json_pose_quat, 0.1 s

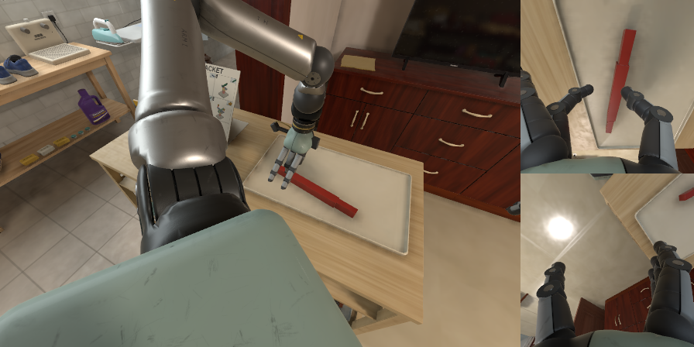R 591 -12 294, 0 0 -100, 0 100 0, 126, tips 0 -75 145, 23 74 147, 0 74 147, -23 74 147. L 385 448 116, -3 0 -100, 89 46 -2, 41, tips 0 30 145, 23 -102 129, 0 -28 146, -23 -103 129. Base. Head 65 48. Camera 88 74 598, 28 60 -75, 91 -42 0
{"right": {"position": [0.591, -0.012, 0.294], "rotation": [0.000, 0.000, -1.000, 0.002], "gripper": 0.126, "thumb": [0.000, -0.075, 0.145], "index": [0.023, 0.074, 0.147], "middle": [0.000, 0.074, 0.147], "ring": [-0.023, 0.074, 0.147]}, "left": {"position": [0.385, 0.448, 0.116], "rotation": [0.011, -0.520, -0.854, 0.008], "gripper": 0.041, "thumb": [0.000, 0.030, 0.145], "index": [0.023, -0.102, 0.129], "middle": [0.000, -0.028, 0.146], "ring": [-0.023, -0.103, 0.129]}, "base": [0.000, 0.000, 0.000], "head": [1.132, 0.838]}

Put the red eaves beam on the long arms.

{"right": {"position": [0.590, -0.012, 0.294], "rotation": [0.001, 0.000, -1.000, 0.001]}, "left": {"position": [0.413, 0.422, 0.096], "rotation": [0.003, -0.532, -0.847, 0.000], "middle": [0.000, -0.028, 0.147], "ring": [-0.023, -0.102, 0.129]}}
